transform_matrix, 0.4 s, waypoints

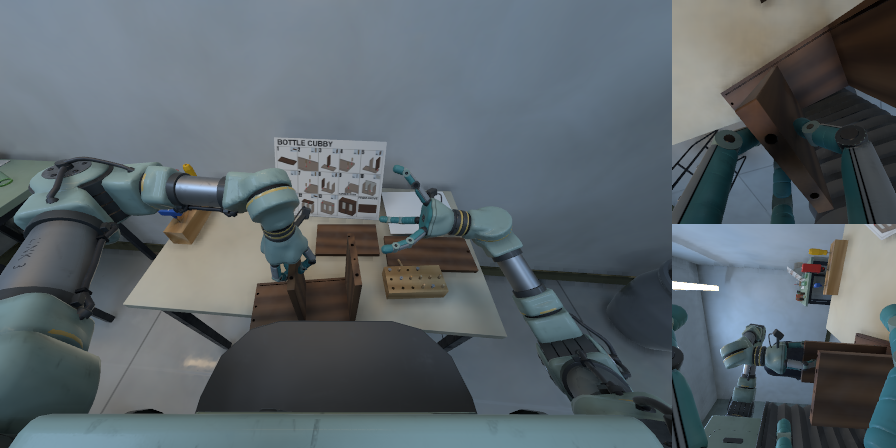R 472 -114 305, 18 98 3, -44 10 -89, 142, tips 0 -101 134, 88 50 134, -88 51 134. L 373 106 207, 0 0 -100, 8 -100 0, 9, tips 0 19 146, 6 -7 142, -6 -7 142. Base. Head 0 49. Camera 104 0 686, 66 0 -75, 0 -100 0
right matrix: 0.882 -0.436 0.178 0.472 -0.148 0.103 0.984 -0.114 -0.447 -0.894 0.027 0.305; gripper: 0.142; thumb: 0.000 -0.101 0.134; index: 0.088 0.050 0.134; middle: -0.088 0.051 0.134
left matrix: 0.997 0.081 0.001 0.373 0.081 -0.997 0.000 0.106 0.001 0.000 -1.000 0.207; gripper: 0.009; thumb: 0.000 0.019 0.146; index: 0.006 -0.007 0.142; middle: -0.006 -0.007 0.142
base: 0.000 0.000 0.000
head: 0.001 0.851

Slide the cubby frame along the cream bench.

right index: 0.087 0.051 0.134; middle: -0.087 0.051 0.134
left matrix: 0.997 0.081 -0.004 0.383 0.081 -0.997 -0.001 0.131 -0.004 0.001 -1.000 0.207; gripper: 0.000; thumb: 0.000 -0.005 0.133; index: 0.000 0.011 0.134; middle: 0.001 0.011 0.133
